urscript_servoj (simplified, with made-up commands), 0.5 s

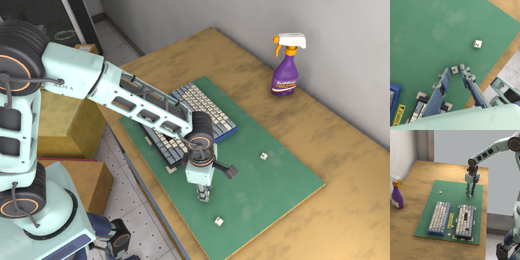R joints 13 23 -14 114 8 44 17, 429 -179 1008, 1 0 -100, -74 -67 -1, 30. Torso joints 420. Base. Camera 243 -511 1754, 30 56 -77, 83 -55 -8
servoj([0.2241, 0.3945, -0.2370, 1.9844, 0.1363, 0.7715, 0.2971])
rq_move(200)
set_torso([0.420])
set_base([0.000, 0.000, 0.0000])

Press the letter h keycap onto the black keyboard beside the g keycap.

servoj([0.2224, 0.3938, -0.2374, 1.9864, 0.1355, 0.7698, 0.2994])
rq_move(227)
